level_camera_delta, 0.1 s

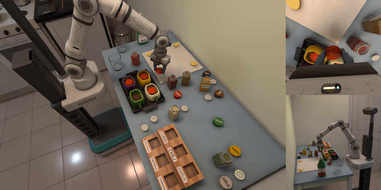R 62 671 646, -2 100 -4, 84 0 -54, 50. Base. Camera 787, -6 83 56, 100 7 0

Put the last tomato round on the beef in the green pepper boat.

R460496460500518501499
